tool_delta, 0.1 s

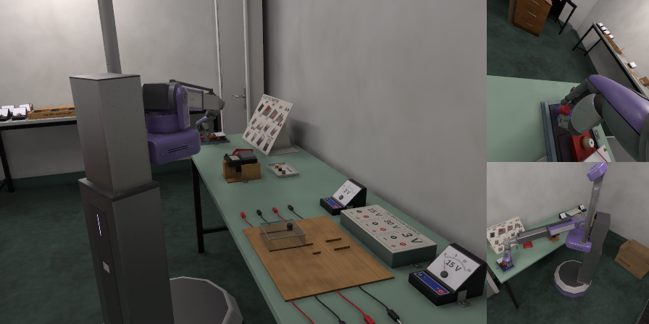R -267 561 2256, 0 100 0, -90 0 43, 17, tips 16 30 122, 24 62 123, 7 61 124, -9 31 78, -19 32 70. Base. Camera 606, -1 31 95, 100 4 0

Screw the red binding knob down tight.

R500499500500500533483t501512496i499496499m499495497r500499496l502500497 B500500500
